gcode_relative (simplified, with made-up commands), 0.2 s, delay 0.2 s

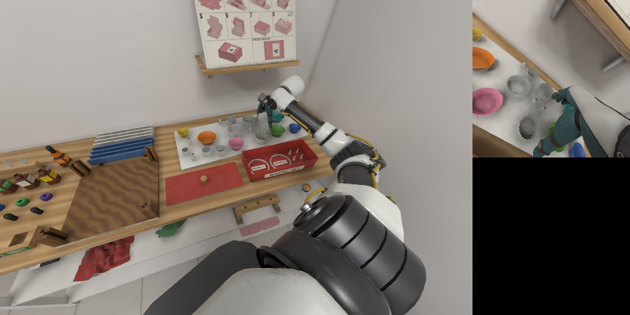R 484 -579 163, 4 -2 -100, 95 -30 5, 96, tips 15 -12 123, 21 106 124, 4 106 125, -13 107 122, -28 104 102. Base. Camera 67 -57 608, 51 -43 -75, -63 -78 2

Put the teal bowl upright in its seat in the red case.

G91 G1 X-1.0 Y0.5 Z-6.0 A0.2 B0.3 C0.0 S96.0
